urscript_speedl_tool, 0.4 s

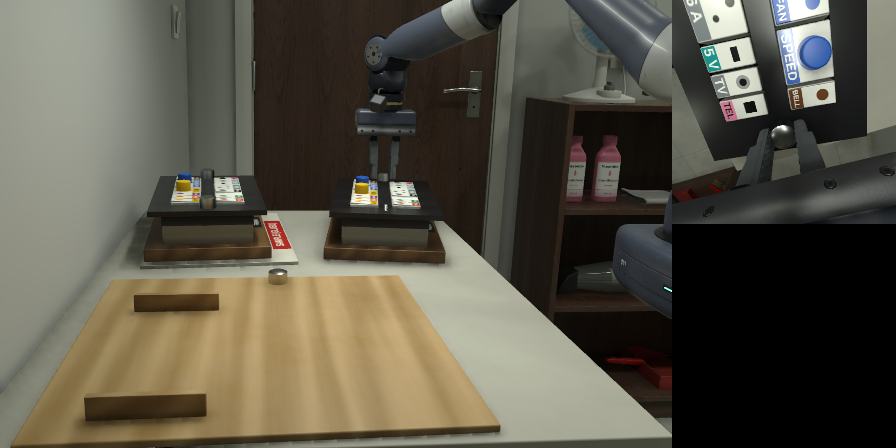R 97 212 1329, 0 100 -1, -100 0 -5, 25. Base. Camera 308, 1 23 97, 100 -2 0

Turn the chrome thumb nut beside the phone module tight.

speedl(in_tool([-0.001, -0.001, 0.000, -0.01, 0.00, 2.24]), a=5)
rq_move(224)
set_base([0.000, 0.000, 0.000])
